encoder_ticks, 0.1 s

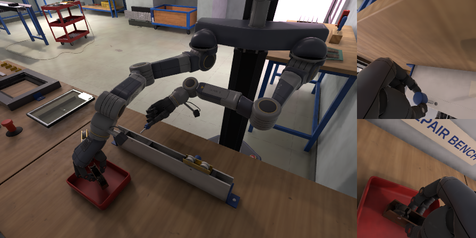R joints 40 89 -76 49 56 -71 41, 697 -403 55, 0 0 -100, 86 -51 0, 17, tips 15 30 124, 25 61 126, 7 62 125, -10 42 56, -22 41 51. L joints -29 77 -84 72 14 -63 -55, 461 -327 81, 97 -24 3, 14 69 71, 7, tips 15 -32 124, 16 -63 125, 7 -45 63, -10 -43 56, -22 -42 51. Torso joints 418. Base. Camera 934 -25 575, -71 -27 -65, -33 94 -2
2499,3063,1183,2603,2688,1243,2511,17,15,30,124,25,61,126,7,62,125,-10,42,56,-22,41,51,1713,2929,1095,2868,2202,1334,1424,7,15,-32,124,16,-63,125,7,-45,63,-10,-43,56,-22,-42,51,418,0,0,2048

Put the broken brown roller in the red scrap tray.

2504,3059,1157,2608,2700,1261,2522,2,17,46,119,23,50,122,6,55,122,-10,42,57,-21,40,52,1713,2932,1097,2869,2205,1332,1422,0,17,-48,119,18,-46,119,7,-44,64,-10,-42,56,-21,-42,51,416,0,0,2048
